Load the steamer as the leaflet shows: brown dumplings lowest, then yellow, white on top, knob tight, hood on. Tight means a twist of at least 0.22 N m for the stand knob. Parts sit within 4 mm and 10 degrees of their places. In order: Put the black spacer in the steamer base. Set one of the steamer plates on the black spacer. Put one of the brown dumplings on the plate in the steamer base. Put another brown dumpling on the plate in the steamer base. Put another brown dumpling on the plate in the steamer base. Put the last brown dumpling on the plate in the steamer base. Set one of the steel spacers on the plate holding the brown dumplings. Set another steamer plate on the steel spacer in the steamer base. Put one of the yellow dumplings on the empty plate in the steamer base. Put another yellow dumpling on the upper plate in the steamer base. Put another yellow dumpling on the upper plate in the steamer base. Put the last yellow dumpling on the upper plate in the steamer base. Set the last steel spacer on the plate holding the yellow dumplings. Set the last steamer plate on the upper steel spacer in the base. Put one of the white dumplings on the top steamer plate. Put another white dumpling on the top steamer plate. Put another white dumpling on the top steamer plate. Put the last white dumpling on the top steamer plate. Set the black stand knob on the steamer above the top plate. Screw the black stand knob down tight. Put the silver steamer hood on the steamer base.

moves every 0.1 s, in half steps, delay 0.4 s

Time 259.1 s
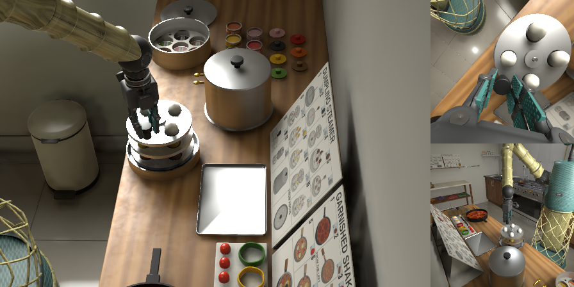C545 R448790565500600499589500545031e388649502

R503498532
R500500508
hold
hold
R510510490
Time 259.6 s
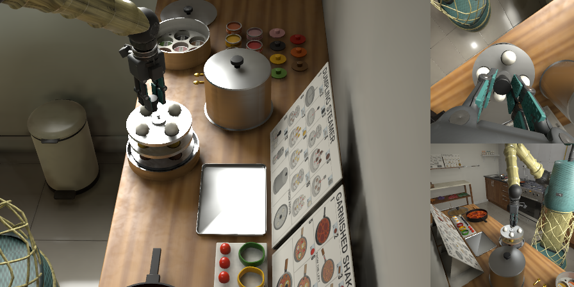C545 R450785585500600499578501563031e393651512

R517520480500498500500
R514524482
R504520490502500498500
R498512498
hold
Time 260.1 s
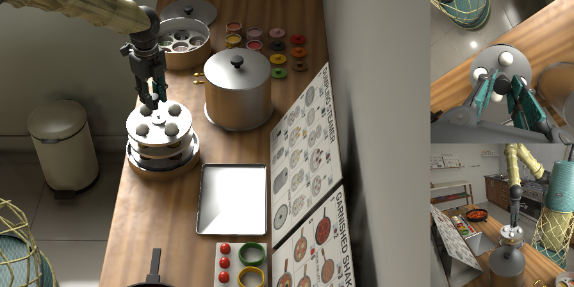C545 R451786585500600499577500563031e393652512

R498504502
hold
hold
hold
R500504500
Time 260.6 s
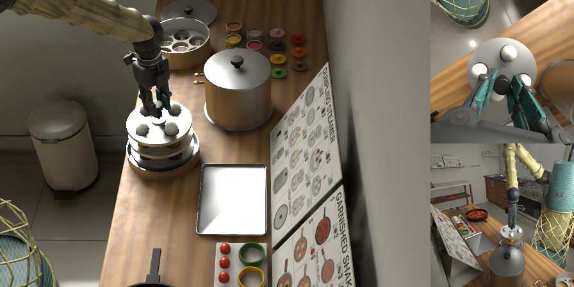C545 R453790583501600500577499564031e395654511

R500508500498508500500
R500506500498542500500e497490524
R500502500500580500500
R500500500500596500500
R502500500498600500500
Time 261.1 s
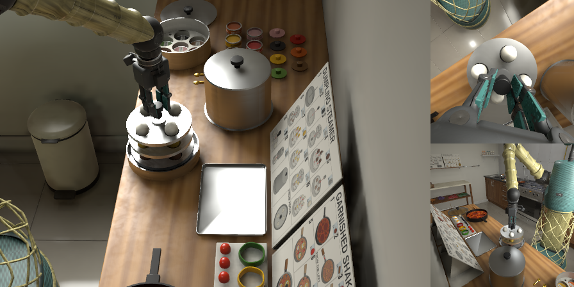C545 R453791583500600500577499564031e395654511

R502500498498600500500
R502500498498600502500
R502500498498600502500
R502500498498600502500
R502500498498598502500
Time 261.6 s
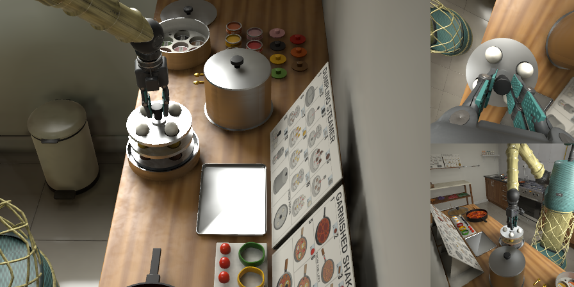C545 R453792583500600501600500500031e392648524

R502500498496600502500
R502500498498600500500
R502500498498600500500
R502500496498600500500
R502500496498600500500e478500573
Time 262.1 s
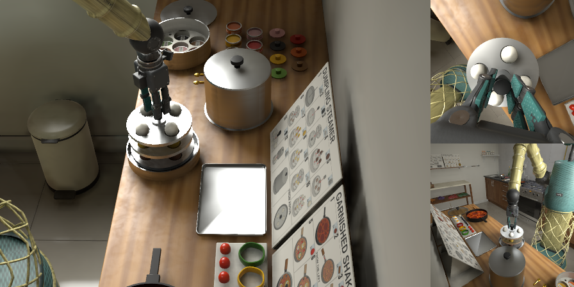C545 R453792583500600501558501419031e386642543

R502498496498600502500
R502498496498600502500
R504498496496600500500
R502498496496600500500
R502498498498598502500
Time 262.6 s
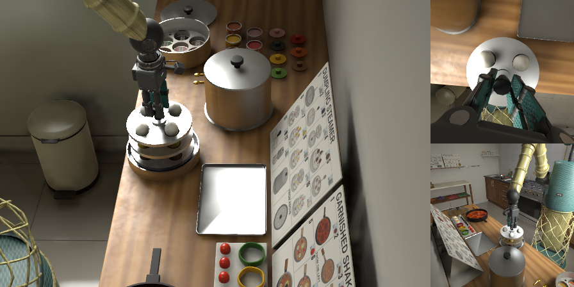C545 R453792583500600501467501406031e380640562

R502498498498598502500e480520571
R502498498498596502500e487514546
R502498498498590502500e495508520
R502498498498560502500e498506510
R502498498498524502500
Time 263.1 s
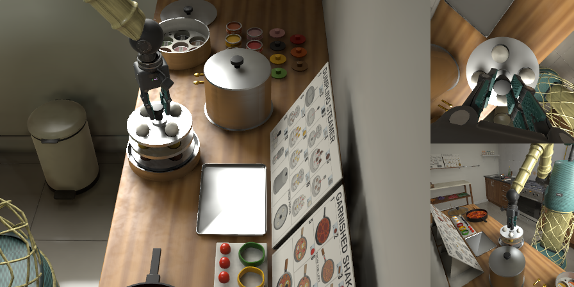C545 R453792583500600501404501472031e374643582

hold
hold
R502498498500500500515
hold
hold
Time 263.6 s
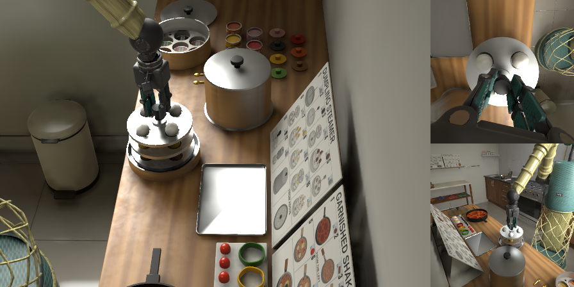C545 R453792583500600500406500535031e372645588

R500500502500498502500
R498500502500482502500
R498500500500442500500
R498500500500410500500
R498500500500398500500
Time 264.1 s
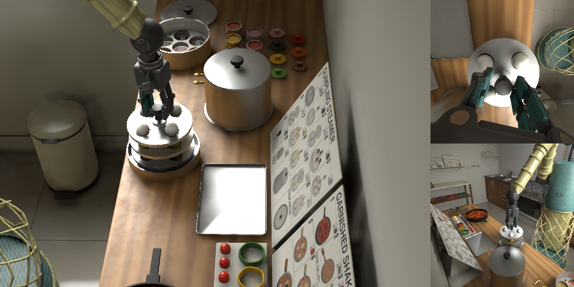C545 R453792582500600500406500535046e372645588

R500500500500396500500
R500500502500396500500
R500500502502398500500
R498500500502398500500
R498498500500398500500e524500419
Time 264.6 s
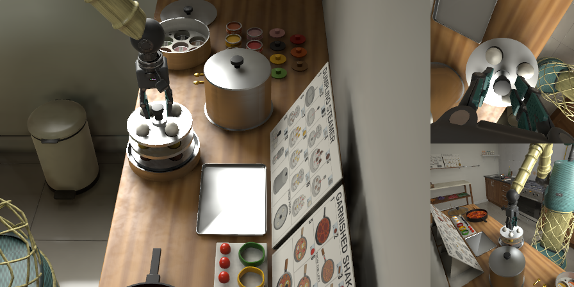C545 R453792582500600500403500477046e376642577

R498498502500398500500
R500500502500396500500
R500502500500396500500
R498500500500398500500
R498498500502398500500
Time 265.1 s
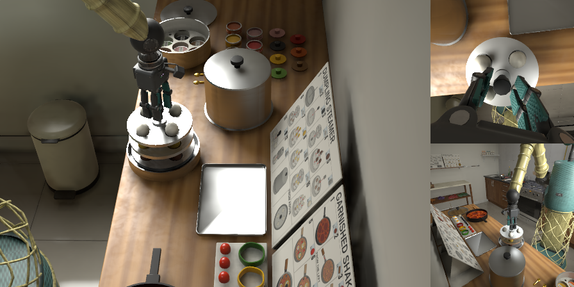C545 R453792583500600500467500406046e382640556

R498498502502398500500
R500500500500398500500
R500502502500398500500
R498500502502398500500
R498500500502398500500e520538425
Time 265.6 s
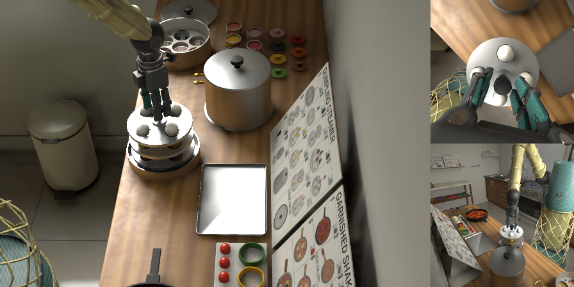C545 R453792583500600500561500421046e389644535

R498500500500396498500
R500500502500396498500
R500500502500398500500e518546440
R500498502502398500500
R500500500502396500500
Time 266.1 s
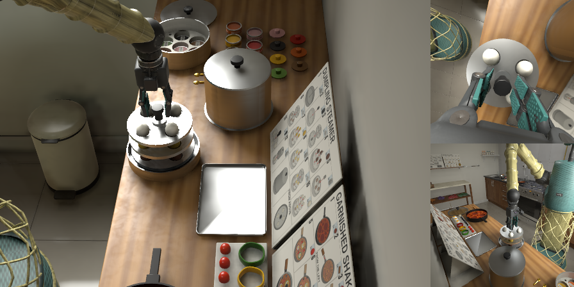C545 R453792583500600500600500508046e395653515

R498500500500398500500
R498500502500398500500
R498498502502396500500e511542460
R498500500502396500500
R500500500502398498500
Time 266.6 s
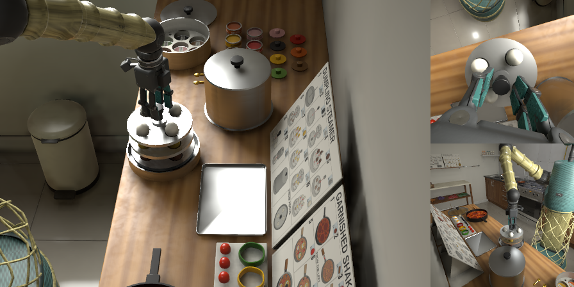C545 R453792583500600500547500588046e399664500

R500500502500398498500e509536472
R498500502500414500500
R498502500500452500500
R500500500
hold
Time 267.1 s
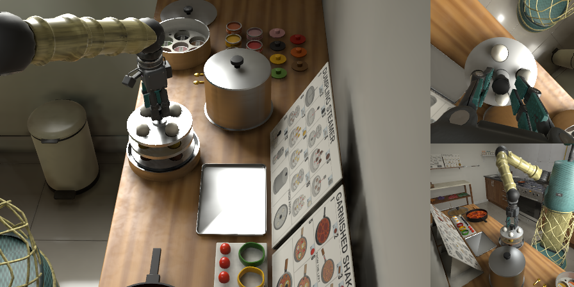C545 R453792582500600500452500588046e402674491

hold
hold
R500500500500500500460
R500500500500500500460
R500500502500500500460
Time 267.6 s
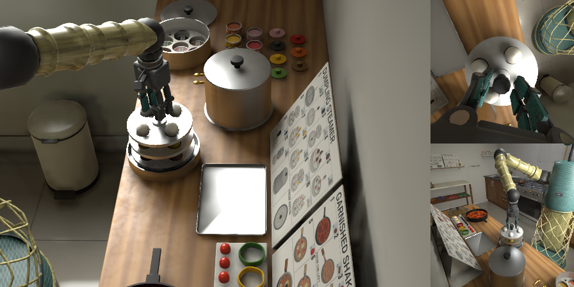C545 R453792582500600500421500562046e403679488

R498500502500500500467
R498500502500504500500
R498500502500536500500
R498500502500580502500e494476518
R498500502500602502500
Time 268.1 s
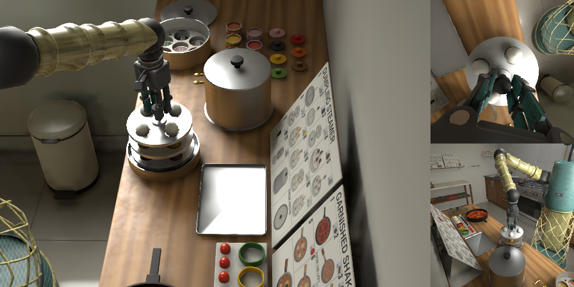C545 R453792582500600500421500562031e403679488

R496500504500606502500e493468526
R496500504500606502500
R496500504500606502500e491464534
R496500504498606502500
R496500504498606502500e489460542
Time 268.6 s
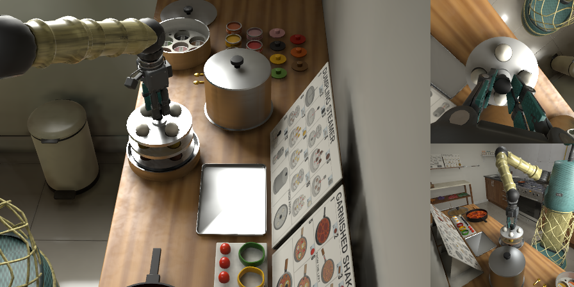C545 R453792582500600500470500595031e401672493

R496500504498608502500
R498500504498608502500
R498500504498606502500e485460558
R498500504498606502500
R498500504498608502500
